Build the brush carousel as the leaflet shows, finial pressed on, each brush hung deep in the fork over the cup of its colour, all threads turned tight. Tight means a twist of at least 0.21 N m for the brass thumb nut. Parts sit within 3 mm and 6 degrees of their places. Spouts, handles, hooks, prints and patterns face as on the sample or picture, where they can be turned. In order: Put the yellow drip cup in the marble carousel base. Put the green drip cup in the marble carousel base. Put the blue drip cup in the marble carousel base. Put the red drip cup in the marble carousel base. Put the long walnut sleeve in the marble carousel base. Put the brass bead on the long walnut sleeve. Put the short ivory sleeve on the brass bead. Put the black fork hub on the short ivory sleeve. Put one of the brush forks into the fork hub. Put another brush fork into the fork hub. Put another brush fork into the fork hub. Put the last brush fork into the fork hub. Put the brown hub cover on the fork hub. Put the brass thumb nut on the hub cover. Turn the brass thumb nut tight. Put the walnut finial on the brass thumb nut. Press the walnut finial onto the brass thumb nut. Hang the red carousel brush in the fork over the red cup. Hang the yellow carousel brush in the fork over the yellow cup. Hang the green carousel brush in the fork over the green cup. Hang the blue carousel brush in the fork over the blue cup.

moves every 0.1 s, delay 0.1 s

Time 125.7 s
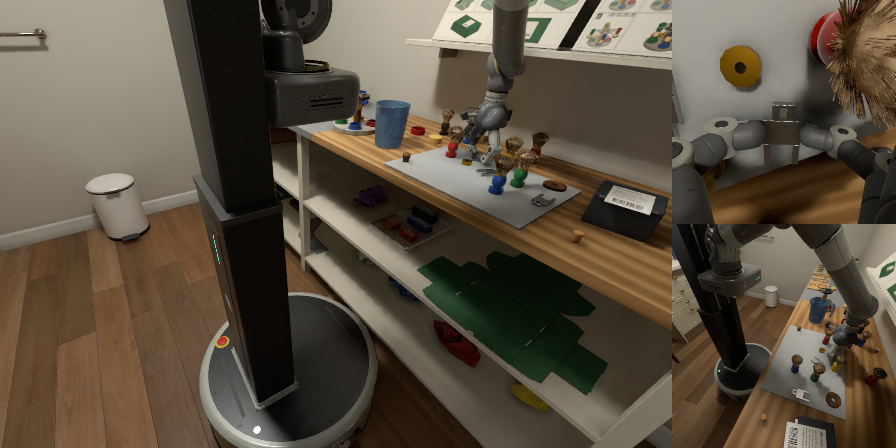C534 R622593493500600501487499599028t500472658i530611667m500523659r470605671e571459438

R500478500i500492505r500494503
R499462501t500503499m500496499r500498501
R495451505i500499500r500502498e485470494
R489445511500501499500i500501499r500505497e481466496
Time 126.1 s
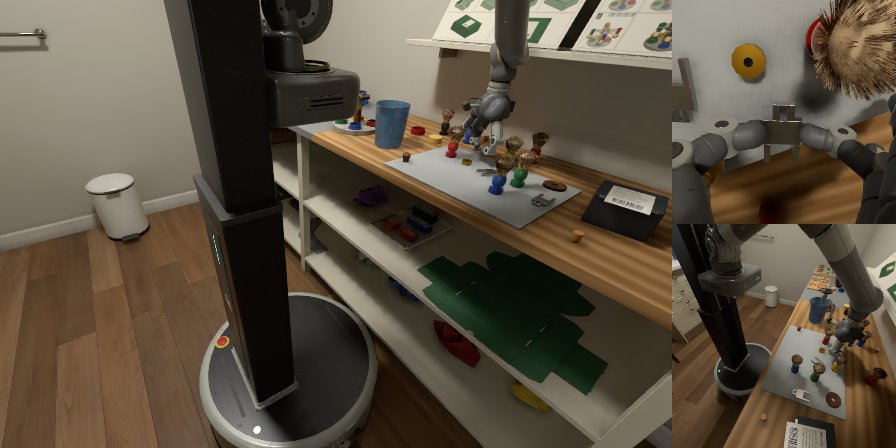C534 R621581493500600500487500599028t500472658i530603673m500524660r470598675e566449436

R480448519500502498500i500501499m500495498e477465502
R471454529500503498500t500504499i500497501r500501500
R464466536501503498500i500495502m500493497r500497502
R461478540501503497500t500505498i500494503r500495502
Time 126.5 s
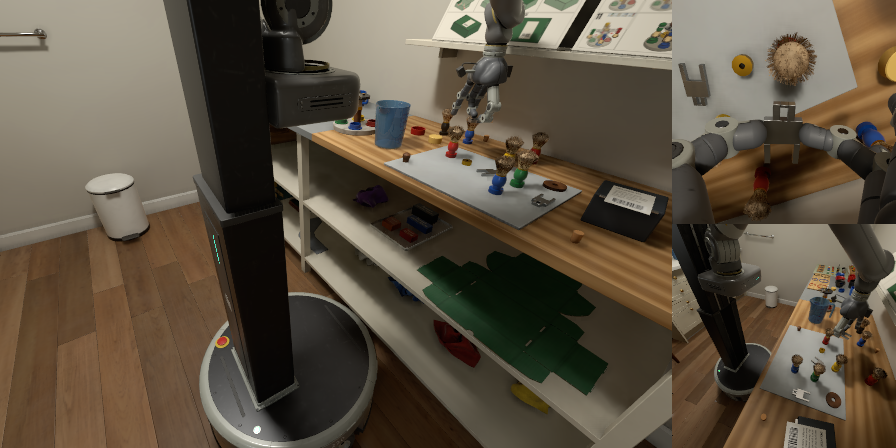C534 R611559503504600501490499600027t500473658i530602673m500524660r470602673e555435438

R458488541501504497500i500495502m500492496
R456494543502504497500i500496502r500497501
R456497544502504497500t500506498m500491496r500497501
R456498543502504497500i500498501e483495525
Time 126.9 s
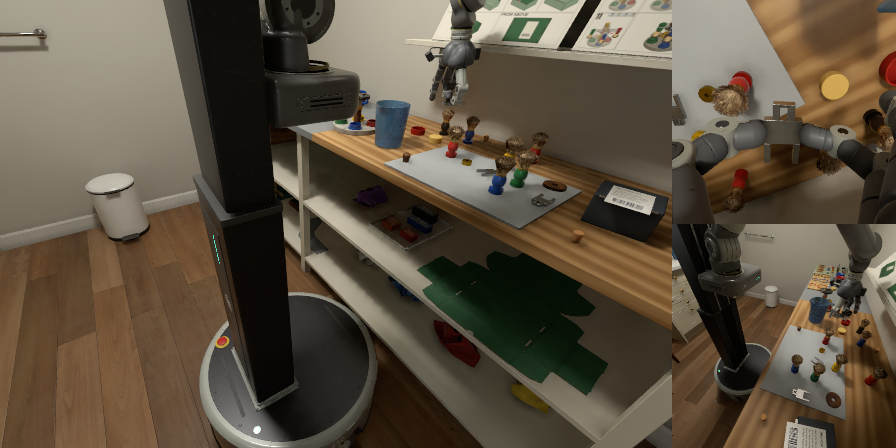C534 R592554521509600503496497600027t500473658i530596675m500524660r470597675e546429449

R456498543502504496500e482496526
R456498543502503496500
R456498544502503496500
R456498543503504497500
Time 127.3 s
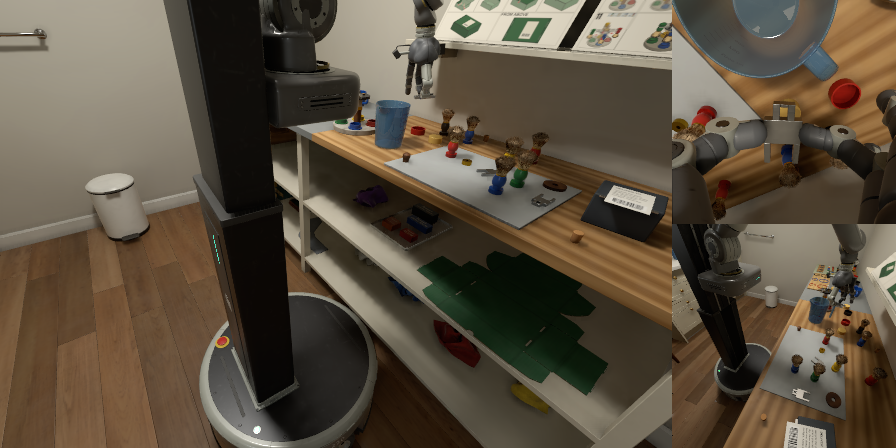C534 R572553540515599505502494600027t500473659i530595676m500524660r470595676e537428462

R456498543503504497500
R456498543502503496500
R456498543502503496500
R456498543503504496500e478509528
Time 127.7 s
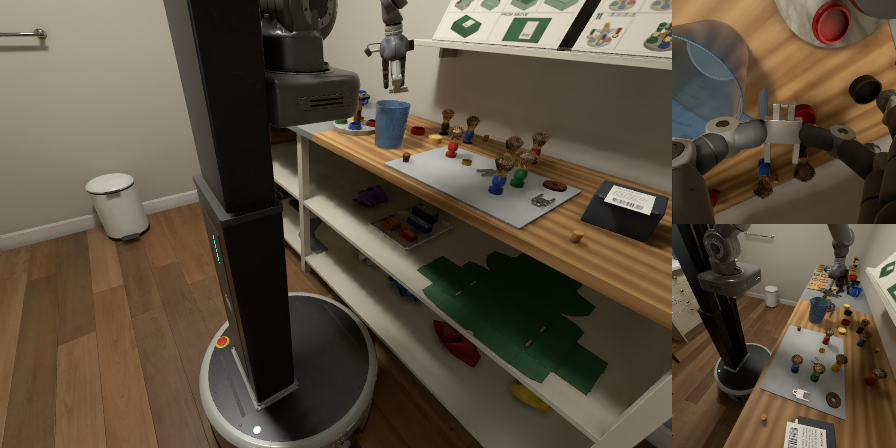C534 R552553559520598508507491599027t500473659i530595676m500524660r470595676e526430475

R461499538503504497500
R469500530502502498500
R479504520502501498500
R490509510t500505498m500492497
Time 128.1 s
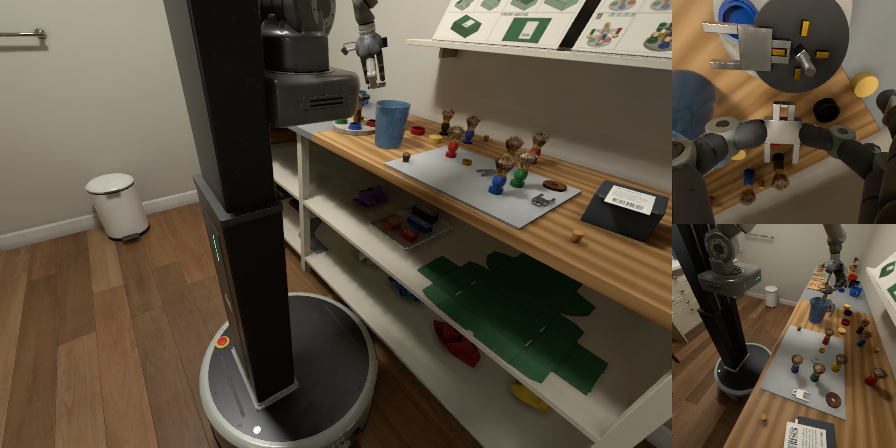C534 R537553574525596510512487599027t500473659i530595676m500524660r470595676e518434484

R497509503t500503498i500501500m500495498r500501500
R500505500i500505498r500506498
Ri500508496r500508496
Ri500508496r500508496
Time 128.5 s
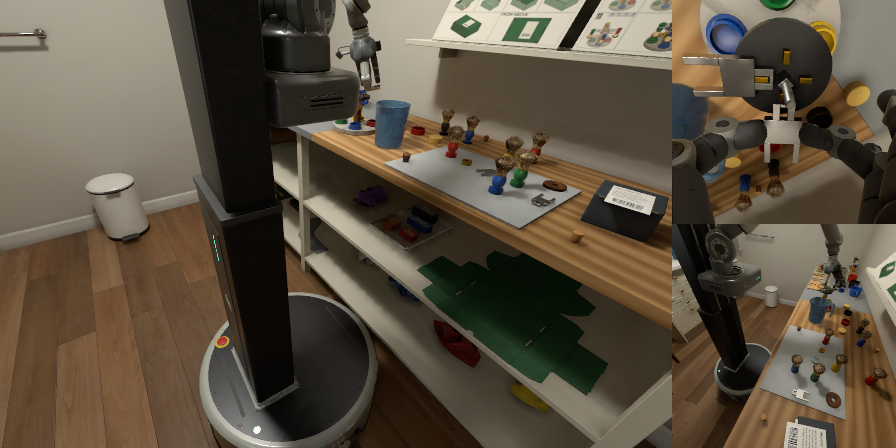C534 R535556576526596510512486598027t500473658i530598675m500524660r470599675e518436486

Ri500507496r500506497
R499500500
R495501500502500501500
R493502500503500501500i500502499r500501499
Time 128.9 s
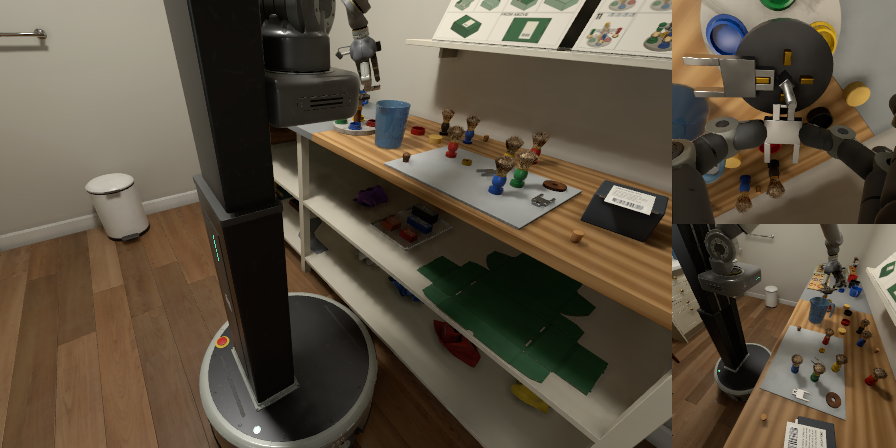C534 R534556576525596511512486598027t500473658i530605671m500524660r470606671e518435485

R497503499
R500503500
R501504500
R500503500
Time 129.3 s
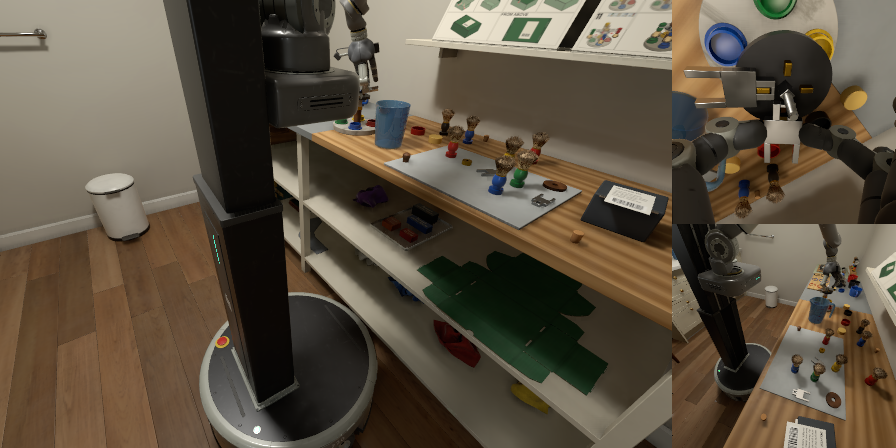C534 R533557576525596513512484598027t500473658i530607670m500524660r470606670e518435486

R500502501
R501501501
R502500501
R502500500499500500500
